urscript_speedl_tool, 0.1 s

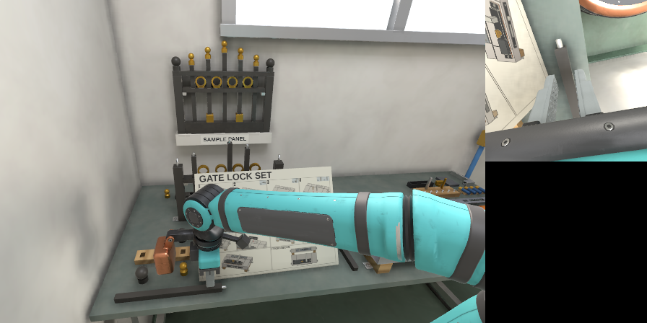R -69 560 449, 0 100 0, 14 0 -99, 23. Base. Camera 615, 1 44 90, 100 -3 0

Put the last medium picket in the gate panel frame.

speedl(in_tool([-0.001, 0.000, 0.084, 0.00, 0.00, 0.00]), a=5)
rq_move(203)
set_base([0.000, 0.000, 0.00])
